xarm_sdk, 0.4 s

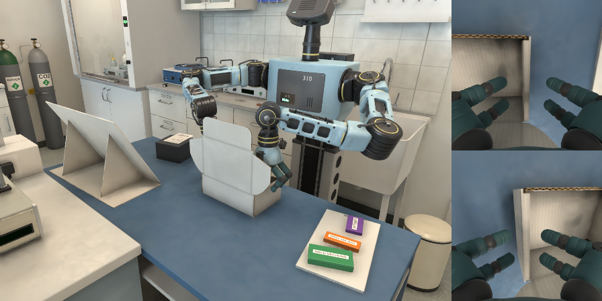R 474 -85 940, 0 26 -96, 0 96 26, 34, tips 19 -25 110, 19 25 110, -19 25 109, -19 -25 110. L 476 122 955, 1 6 -100, 0 100 6, 49, tips 19 33 116, 19 -33 116, -19 -33 116, -19 33 116. Base. Camera 1176 582 1407, -69 -62 -38, -67 74 1
right.set_servo_cartesian([473.9, -84.6, 940.4, 164.7, 0.0, 180.0])
right.set_gripper_position(259)
right.move_thumb(18.5, -25.3, 109.6)
right.move_index(18.6, 25.0, 109.9)
right.move_middle(-18.6, 24.9, 109.1)
right.move_ring(-18.6, -24.9, 109.5)
left.set_servo_cartesian([475.6, 122.2, 954.6, 176.7, 0.4, -179.9])
left.set_gripper_position(376)
left.move_thumb(18.6, 32.5, 115.9)
left.move_index(18.6, -33.1, 116.3)
left.move_middle(-18.6, -33.0, 116.3)
left.move_ring(-18.6, 32.9, 116.2)
base.move(0.0, 0.0, 0.0)

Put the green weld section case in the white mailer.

right.set_servo_cartesian([459.9, -149.1, 983.4, 169.1, 0.0, 180.0])
right.set_gripper_position(262)
right.move_thumb(18.5, -24.9, 109.3)
right.move_index(18.6, 24.8, 110.0)
right.move_middle(-18.6, 25.2, 109.3)
right.move_ring(-18.6, -25.0, 108.9)
left.set_servo_cartesian([472.9, 212.2, 988.9, 176.7, 0.3, -176.4])
left.set_gripper_position(445)
left.move_thumb(18.6, 38.6, 121.9)
left.move_index(18.6, -39.9, 123.2)
left.move_middle(-18.6, -39.9, 123.2)
left.move_ring(-18.6, 39.9, 123.2)
